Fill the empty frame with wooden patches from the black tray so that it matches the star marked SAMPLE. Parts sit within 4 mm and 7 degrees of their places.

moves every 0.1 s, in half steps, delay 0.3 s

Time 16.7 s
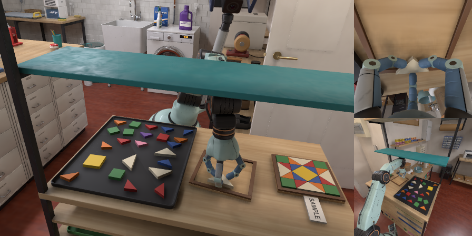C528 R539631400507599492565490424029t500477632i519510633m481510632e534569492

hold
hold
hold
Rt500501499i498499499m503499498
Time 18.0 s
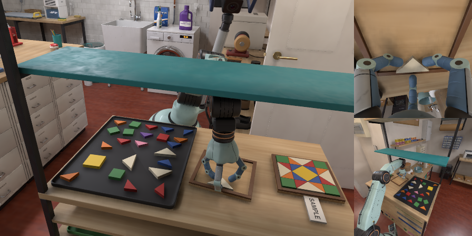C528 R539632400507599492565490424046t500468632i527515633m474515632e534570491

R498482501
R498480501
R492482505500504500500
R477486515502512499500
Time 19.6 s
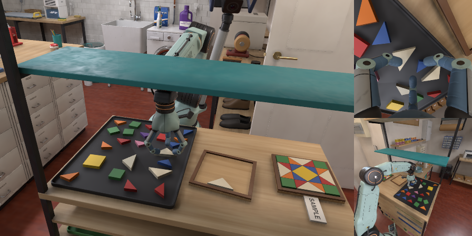C528 R492627436504600495484496401048t500468632i528516633m473516632e524548516

R391484578507556503500
R391492578506556501500
R396502575504554502500
R411512565504546502500
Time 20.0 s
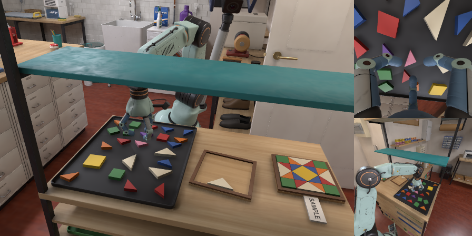C528 R469623454502600497445499417048t500468632i528516633m473516632e520545523

R427518553505538504500
R444522539504528502500
R465518523501518502500
R482510512501510502500
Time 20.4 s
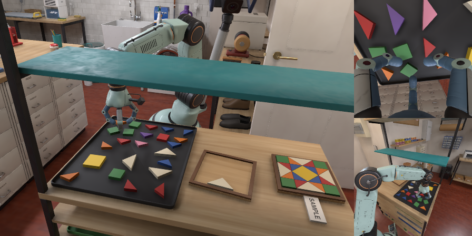C528 R449625469501600499419500441048t500468632i528516633m473516632e513544524

R492504505
hold
hold
hold
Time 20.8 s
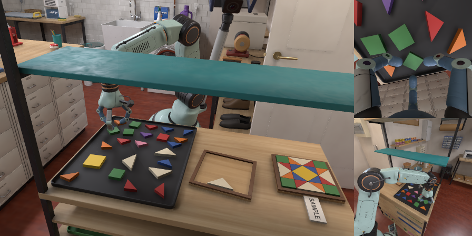C528 R444628472500600500414500449048t500468632i528516633m473516632e510545524

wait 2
R500510500t500498504i502501503m497502504
R500518500
R498520501
R498518501
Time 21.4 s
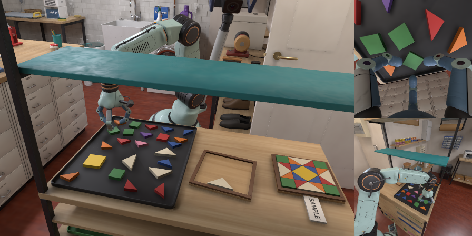C528 R444629472500600500414500449049t500467633i528516634m472516633e510545524

R500514500
R501512502
R500510500
R500506500
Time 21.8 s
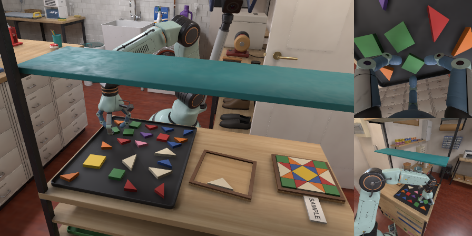C528 R444633472500600500414500449053t500466636i530517636m470518636e510545523

R500504500
hold
hold
Rt500504497i496498497m504497496
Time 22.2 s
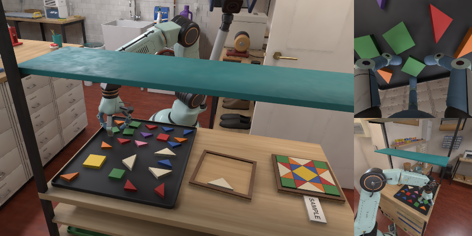C528 R444634472500600500414500449053t500466636i530517636m470518636e509545523

Rt500505497
Rt500504497i496498497m504498497
Ri497498499m503498499
Ri495497500m505498500
Ri499500500m501500500
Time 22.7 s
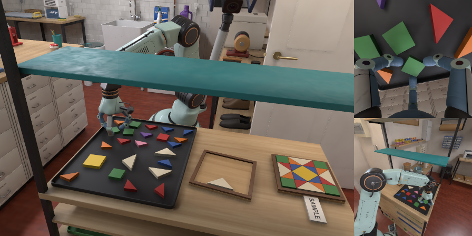C528 R444634472500600500414500449044t500471633i526515633m473515633e509545523

Rt500497501i498500499m501500499
R500500500t500499501i495498498m504498498
Rt500502499i493496496m507496496
Rt500504498i491496496m509496496
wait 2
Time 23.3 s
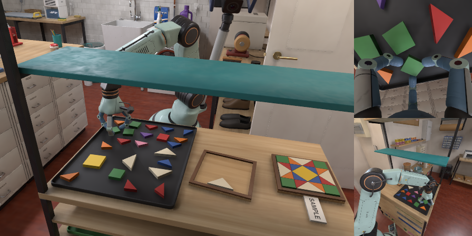C528 R444634472500600500414500449043t500470633i525513633m474513632e509545523

R500498500t500502500
R500492500
R500482500
R500474500
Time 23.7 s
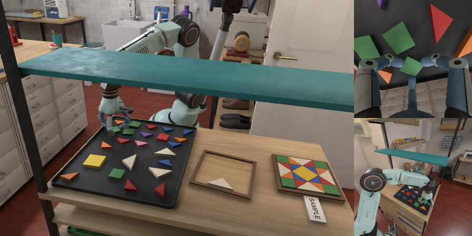C528 R444634472500600500414500449041t500472632i525512633m474512632e509545523

R503470498i491498496
R517466489500504500500
R535462477500508500500
R555476464500514500500
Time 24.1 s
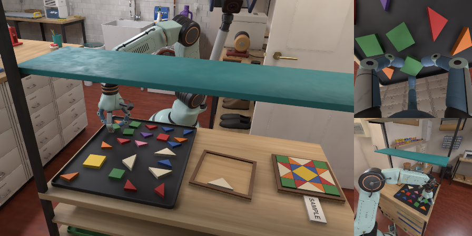C528 R444629472500600500414500449041t500472632i525512633m474512632e510545524

R573490450500518500500
R591500438502520499500
R606500428502522499500
R611500425500524500500
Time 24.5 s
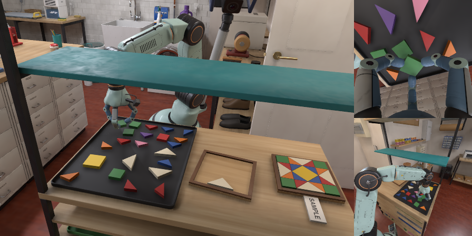C528 R455624465500600500410500457041t500472632i525512633m474512632e516544524

R610502428499526498500
R610512428499526498500
R609522426499526498500
R613520424499526498500
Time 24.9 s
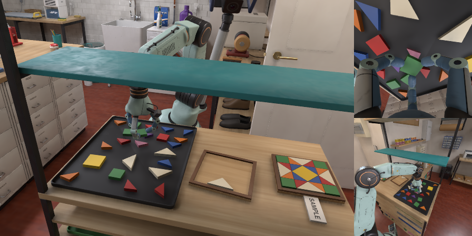C528 R478624448499600501403499474041t500472632i525512633m474512632e523545521

R611514425499524498500
R609506426499524498500
R611504425499526498500
R611504425499526498500
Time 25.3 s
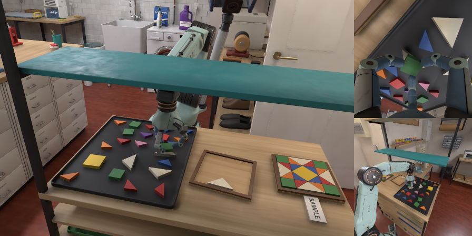C528 R502628432499600501400499493041t500472632i525512633m474512632e528550513

R609504426499524498500
R611500425499524498500
R609496426499526498500
R596496435499522498500
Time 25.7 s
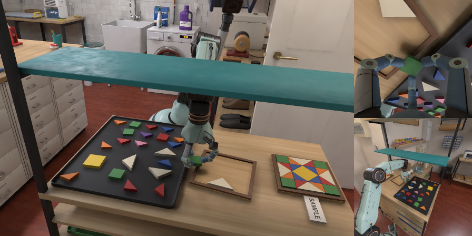C528 R526628415499600501401499512041t500472632i525512633m474512632e533559501

R581500442499518498500
R561506455497514499500
R542512470497510499500
R523510485
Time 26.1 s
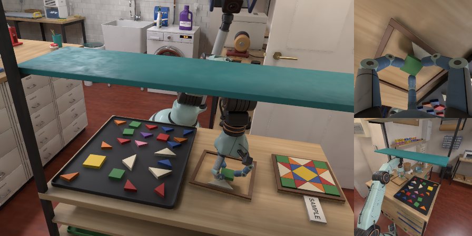C528 R547627401500600501404499529040t500472632i525512633m474512632e538578486

R511506491499502498500
R502502496499502498500
hold
hold
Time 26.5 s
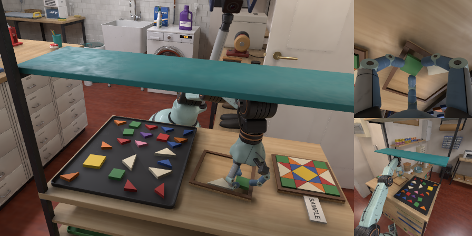C528 R554629396500600499406500533040t500472632i525512633m474512632e540590479

hold
hold
R500500500499500498500
R497500499498500497500
R496498501498502494500
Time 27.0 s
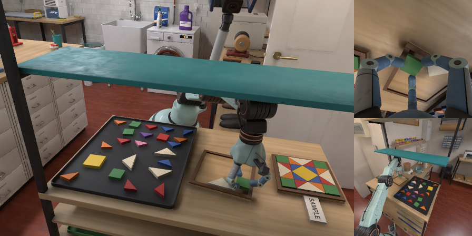C528 R554629396500600499406501534040t500472632i525512633m474512632e540589480

R496498501498502494500
R497500499
R500500500499500498500
R500502500
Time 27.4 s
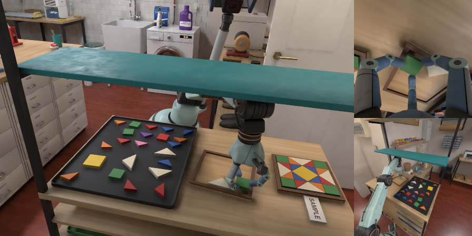C528 R553629396503600498406504535040t500472632i525512633m474512632e539585482

R500506500
R500510500
R500512500
R499512498
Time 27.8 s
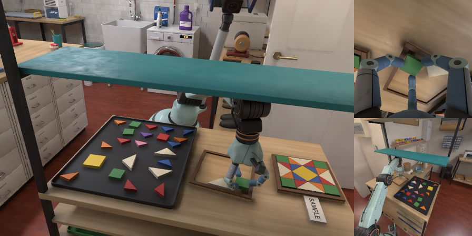C528 R553629396505600497406505535040t500472632i525512633m474512632e539583483

R499510496
R500508493
hold
hold
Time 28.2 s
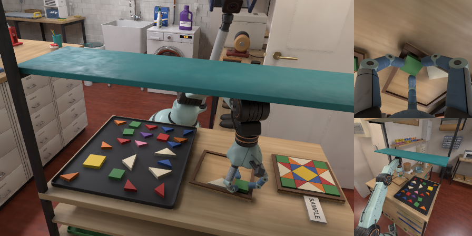C528 R553632396505600497406505535040t500472632i525512633m474512632e539583483

hold
Rt500501500i495499498m505499498
Rt500501500i499500500m501500500
Rt500498500i502501500m498501500
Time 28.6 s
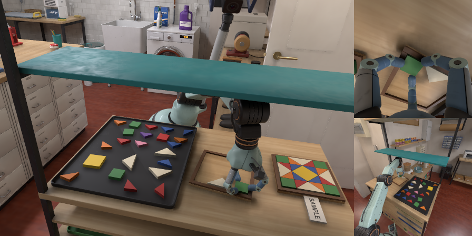C528 R553633395505600497406505535040t500472632i525512633m474512632e539585482

Rt500496500i503502500m497502501
Rm497502500
Ri502502500m499502500
Rt500499500i500502500
Rm501501500
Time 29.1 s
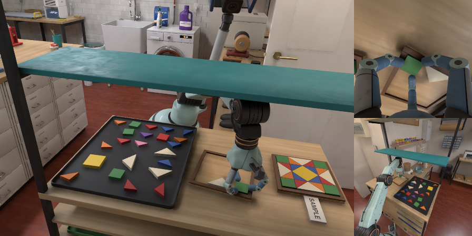C528 R553633395505600497406505535045t500470632i527513633m472513633e539585482

R500496500m500501500
R500486500499500498500i500501500m500501500
R500480500497500499500
R500476500497500499500
R491478501497496499500
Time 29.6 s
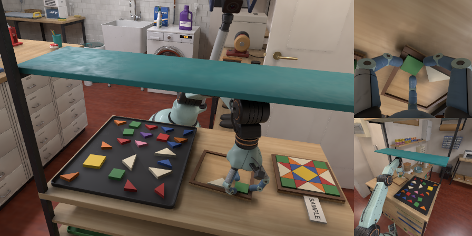C528 R553632395505600497406505535048t500468632i528515633m472515633e539585482

R473488503500486500500
R454494506501476502500
R433498508504466502500
R416498510502454503500
